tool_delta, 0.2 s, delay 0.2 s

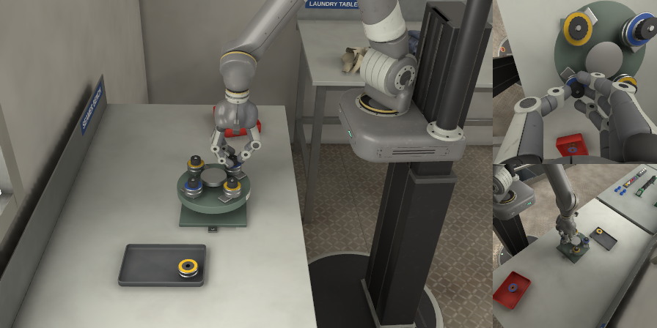R -17 810 1218, -3 100 0, -100 -3 4, 21, tips 0 -18 175, 30 11 175, 0 26 179, -30 10 175. Camera 949, 1 57 82, 100 -2 0

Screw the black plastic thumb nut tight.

R502503501499497597485t500512495i500500500m500483494r500501500
